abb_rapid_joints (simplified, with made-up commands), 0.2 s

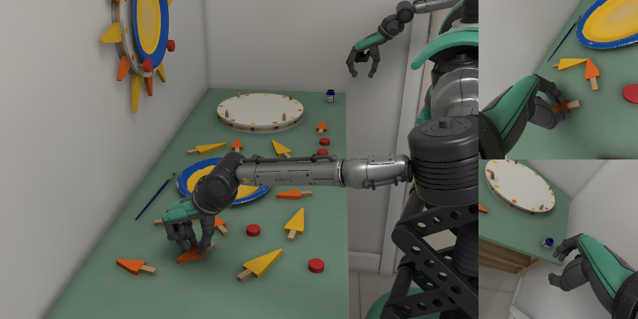R joints 67 117 -66 128 90 -39 12, 399 -424 102, 0 0 -100, 100 9 0, 34, tips 15 22 124, 24 72 126, 7 71 125, -10 40 66, -21 39 60. L joints 89 99 -93 101 98 -38 -15, 463 495 22, 0 0 -100, -98 21 0, 14, tips 15 -32 123, 23 -59 124, 6 -63 124, -10 -40 60, -21 -40 54. Torso joints 191. Base. Camera 18 1131 603, 42 -78 -46, -89 -46 -3
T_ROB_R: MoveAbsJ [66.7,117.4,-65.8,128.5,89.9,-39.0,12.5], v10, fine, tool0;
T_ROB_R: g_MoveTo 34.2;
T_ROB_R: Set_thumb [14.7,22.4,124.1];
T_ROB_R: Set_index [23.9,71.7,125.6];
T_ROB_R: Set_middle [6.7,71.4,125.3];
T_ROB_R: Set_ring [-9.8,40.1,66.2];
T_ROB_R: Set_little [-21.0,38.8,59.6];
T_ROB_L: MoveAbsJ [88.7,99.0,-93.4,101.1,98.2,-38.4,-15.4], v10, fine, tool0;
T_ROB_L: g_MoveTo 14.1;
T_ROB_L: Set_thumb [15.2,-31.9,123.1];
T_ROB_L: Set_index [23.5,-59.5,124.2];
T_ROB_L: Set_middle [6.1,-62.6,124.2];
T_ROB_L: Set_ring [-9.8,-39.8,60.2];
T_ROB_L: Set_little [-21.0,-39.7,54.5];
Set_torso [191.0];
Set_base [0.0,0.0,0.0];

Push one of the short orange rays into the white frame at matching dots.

T_ROB_R: MoveAbsJ [66.7,117.4,-65.7,128.5,89.8,-39.1,12.6], v10, fine, tool0;
T_ROB_R: g_MoveTo 34.1;
T_ROB_R: Set_index [23.1,72.1,125.1];
T_ROB_R: Set_middle [6.7,71.3,125.3];
T_ROB_R: Set_ring [-9.9,40.2,65.4];
T_ROB_R: Set_little [-21.1,39.3,59.2];
T_ROB_L: MoveAbsJ [88.6,98.9,-93.5,101.0,98.2,-38.2,-15.5], v10, fine, tool0;
T_ROB_L: g_MoveTo 0.0;
T_ROB_L: Set_thumb [16.0,-38.3,121.2];
T_ROB_L: Set_index [23.3,-57.4,123.4];
T_ROB_L: Set_middle [6.0,-60.0,123.2];
T_ROB_L: Set_ring [-9.8,-40.3,58.3];
T_ROB_L: Set_little [-20.2,-40.2,53.1];
Set_base [0.0,-0.2,0.0];
